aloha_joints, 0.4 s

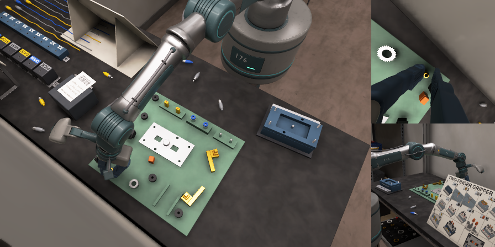R joints 8 74 35 -13 55 156, 858 -164 41, 25 -22 -94, 34 -89 30, 20. Torso joints 220. Base. Camera 948 195 810, -41 -27 -87, -53 85 -1
[0.142, 1.288, 0.608, -0.224, 0.961, 2.719, 0.22, 0.220, 0.000, 0.000, 0.000]

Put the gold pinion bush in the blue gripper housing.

[0.143, 1.321, 0.593, -0.221, 0.946, 2.720, 0.22, 0.220, 0.000, 0.000, 0.000]
